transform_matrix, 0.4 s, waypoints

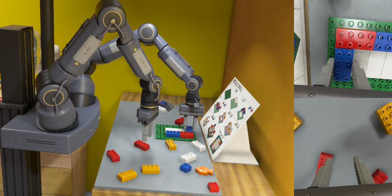R 408 -85 100, 0 0 -100, -29 -96 0, 39. L 593 165 44, 0 0 -100, -100 -6 0, 31. Base. Camera 475 -1299 666, -6 95 -32, 99 9 7
right matrix: 0.957 -0.291 0.003 0.408 -0.291 -0.957 0.000 -0.085 0.003 -0.001 -1.000 0.100; gripper: 0.039
left matrix: 0.064 -0.998 0.004 0.593 -0.998 -0.064 0.003 0.165 -0.003 -0.004 -1.000 0.044; gripper: 0.031
base: 0.000 0.000 0.000

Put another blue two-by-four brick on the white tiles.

right matrix: 0.957 -0.291 0.003 0.408 -0.291 -0.957 0.000 -0.086 0.002 -0.001 -1.000 0.099
left matrix: 0.080 -0.997 -0.002 0.593 -0.997 -0.080 -0.002 0.165 0.002 0.002 -1.000 0.034; gripper: 0.018
